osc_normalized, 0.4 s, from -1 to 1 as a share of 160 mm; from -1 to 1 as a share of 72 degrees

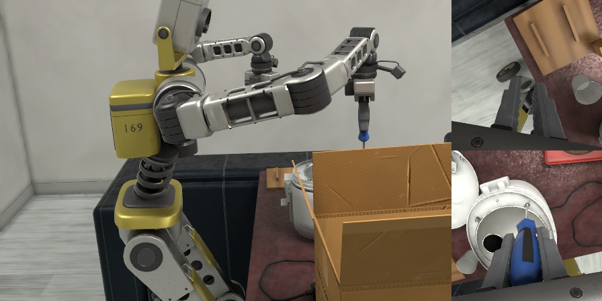R 499 -81 319, 1 0 -100, -19 -98 -1, 24. L 290 391 243, -1 0 -100, 69 -73 0, 15. Base. Camera 128 -1618 817, 1 94 -33, 100 -4 -7

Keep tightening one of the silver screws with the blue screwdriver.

[-0.014, -0.007, 0.000, 0.011, 0.000, -0.653, 1.00, 0.000, 0.000, 0.000, 0.000, 0.000, 0.000, 0.74, 0.000, 0.000, 0.000]
